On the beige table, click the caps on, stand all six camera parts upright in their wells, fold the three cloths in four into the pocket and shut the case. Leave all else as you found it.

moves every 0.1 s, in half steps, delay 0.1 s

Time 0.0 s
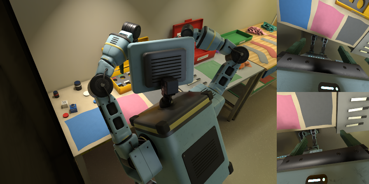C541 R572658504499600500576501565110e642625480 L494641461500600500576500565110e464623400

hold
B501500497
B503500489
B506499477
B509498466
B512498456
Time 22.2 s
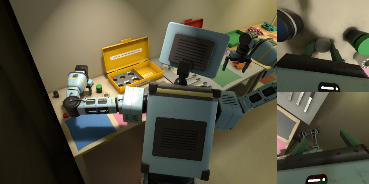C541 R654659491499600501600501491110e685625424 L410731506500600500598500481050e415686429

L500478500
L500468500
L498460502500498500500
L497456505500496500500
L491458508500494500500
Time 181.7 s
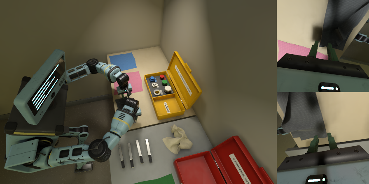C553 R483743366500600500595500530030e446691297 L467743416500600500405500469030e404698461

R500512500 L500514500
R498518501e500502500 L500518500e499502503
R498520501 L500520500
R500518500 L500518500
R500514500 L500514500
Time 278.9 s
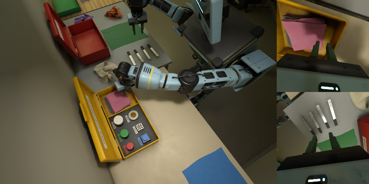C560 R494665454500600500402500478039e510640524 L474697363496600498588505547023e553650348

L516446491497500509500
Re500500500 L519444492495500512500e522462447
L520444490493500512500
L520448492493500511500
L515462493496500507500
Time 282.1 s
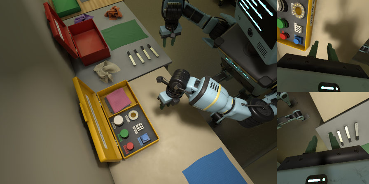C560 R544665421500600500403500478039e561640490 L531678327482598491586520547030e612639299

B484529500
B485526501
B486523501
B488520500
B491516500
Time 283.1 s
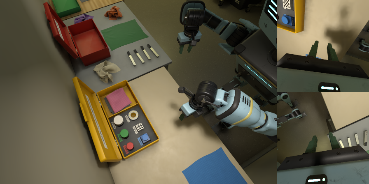C560 R563665409500600500403500477039e577640479 L550678315482598491586520547030e628639289

L500500500
hold
hold
hold
L504502493
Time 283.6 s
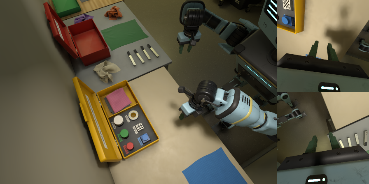C560 R562665409500600500403500477039e577640479 L550678315482598491586520547030e628639289

L509504483501500498505
L516508470503500495500
L523512458505500494500
L531516445504500493500
L538520432503500491500
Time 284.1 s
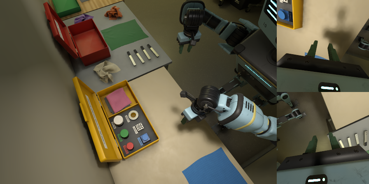C560 R562665409500600500403500477039e577640479 L554680307485599493587516547035e632641280

L541520427505500490500e530510447
L542520425507500489500e533508448
L542520425505500490500
L541522427505500490500
L538524432505500490500
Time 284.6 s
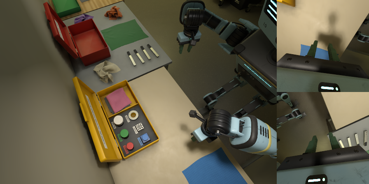C560 R562665409500600500403500477039e577640479 L565685287494600498588506548035e642645266

L534526440504500493500
L530530447503500495500
L526532455501500496500
L520534463e521514479
L517536468e523508480
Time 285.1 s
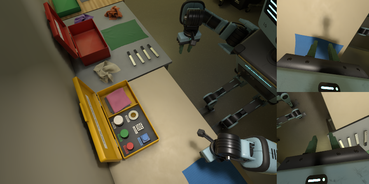C560 R562665409500600500403500477039e577640479 L573693272500600501588500547035e649650258

L515530473e520510484
L511522480
L509520487
L503510491
hold
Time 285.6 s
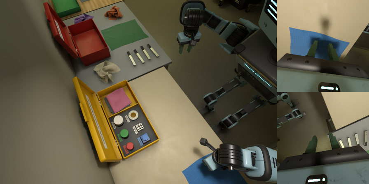C560 R562665409500600500403500477039e577640479 L577700266500600500588500548035e653653255

hold
L500500500
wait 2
L500504500
L498510499
L498518499500502500500
L496524499
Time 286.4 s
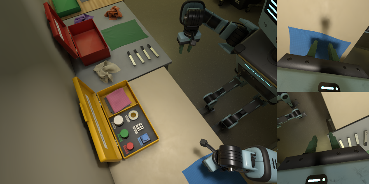C560 R562665409500600500403500477039e577640479 L576702266500600500588500547035e653654255

L496530499500502500500
L495530497500504500500
L495528497
L496526499500502500500
L498520499
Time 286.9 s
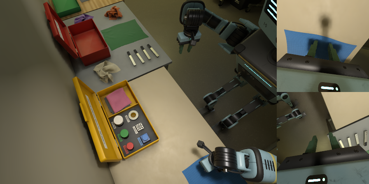C560 R562665409500600500403500477039e577640479 L575710265500600501589499545035e652658255

L498512499
L500506500
hold
L500504500
hold
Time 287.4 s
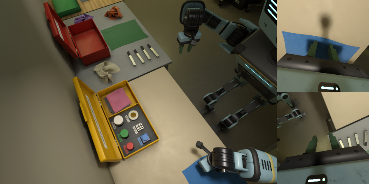C560 R562665409500600500403500477039e577640479 L575712265500600500589500545035e652659255

hold
L499504504
L497504509
L493504517
L489504524
L485504534
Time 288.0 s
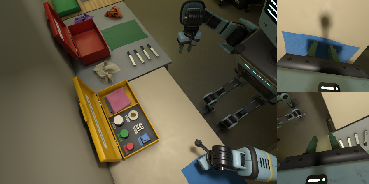C560 R562665409500600500403500477039e577640479 L573712268500600500589500545035e650659257

L480504539
L480504544e473496523
L480504546e475494522
L480504546
L478504544
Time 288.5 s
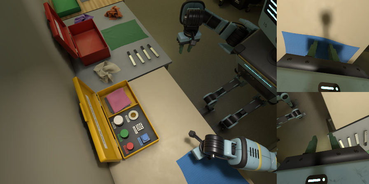C560 R562665409500600500403500477039e577640479 L568712280500600500589500545035e643658262

L478504546
L478504546
L478504546
L480504546
L480504546
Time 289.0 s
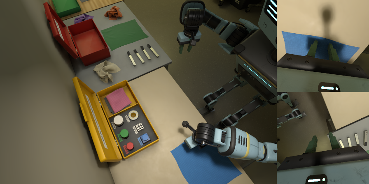C560 R562665409500600500403500477039e577640479 L562712292500600500589500545035e636659270

L478504546
L478504546e474496537
L478504546e479494535
L478504546
L478502546
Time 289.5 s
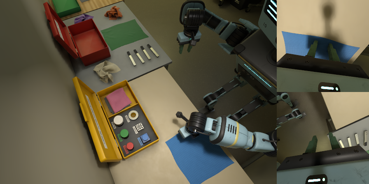C560 R562665409500600500403500477039e577640479 L556712304500600501589500545035e630658280

L478502546
L480502546
L480502544
L478502544
L480502544
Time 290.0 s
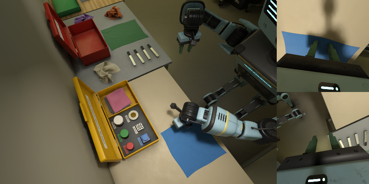C560 R562665409500600500403500477039e577640479 L551712316500600501589499545035e624659292

L482502543
L484502536
L488502529
L491502519
L493502511
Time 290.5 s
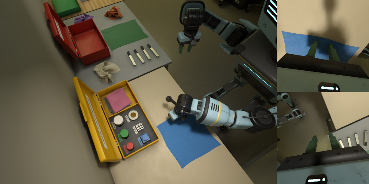C560 R562665409500600500403500477039e577640479 L547712324501600501589499545035e621659303

L495502506
hold
hold
hold
R498502494 L501498498500500500503
R498506488500498500500 L501492498500500500505
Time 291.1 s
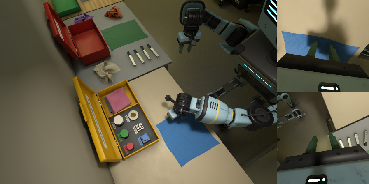C560 R562665409500600500403500477039e577640479 L546711325500600501589499545035e621659304

R497510476500496500500 L502486493
R496514466500494500500 L507480488
R493520448500492500500 L511478480
R488526433500492500500 L516476470e515478458
R482532418500492500500 L521480460e519482446
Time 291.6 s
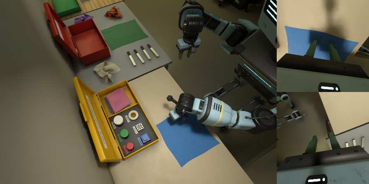C560 R561669397500600500404500472039e572639470 L549706321500600501589500545040e622655298

R479534410500492500500 L525486453
R477536403500492500500 L528490446
R474536399498492501500e475496411 L529492443
R474538399498492501500 L531494443
R474538401498494501500 L531494443
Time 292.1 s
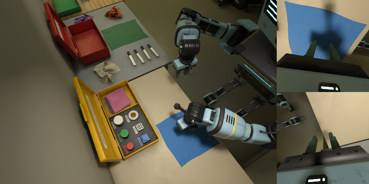C560 R554679370501600500407501464039e564639446 L556703306500600500589500545040e629654281

R474538399498494501500 L530494441
R474538401499492502500 L531496443e532494453
R477538411501494502500 L528496448e530490460
R481538422500496500500 L524498455
R487538435498496501500 L521502460
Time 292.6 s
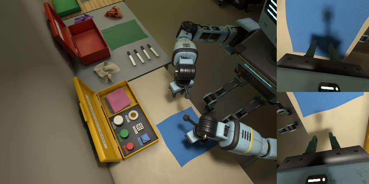C560 R548690345501600501409501459039e563644421 L564702291500600501589500545040e638653269

R492536444498496501500 L519504465
R496536453498496501500 L516504470
R498536459 L515504473
R497538463501498502500 L513504475
R498536465 L512506478
